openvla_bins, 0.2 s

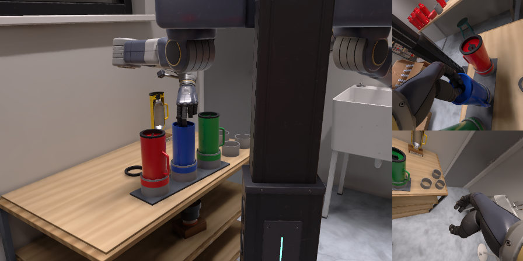R 403 -162 1296, 1 95 31, -22 -30 93, 43, tips 15 17 124, 24 76 125, 6 76 125, -10 40 66, -22 39 59. L -50 -27 1304, -1 95 30, 2 -30 95, 5, tips 10 -36 124, 24 -56 125, 6 -56 122, -10 -42 56, -22 -42 51. Base. Camera 615, -1 -95 -31

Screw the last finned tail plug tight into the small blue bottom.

128 128 128 128 128 128 116 128 128 128 128 128 128 128 128 128 128 128 128 128 128 128 128 126 128 128 128 128 0 124 144 142 130 117 134 129 119 134 128 128 131 128 129 130 128 128 128
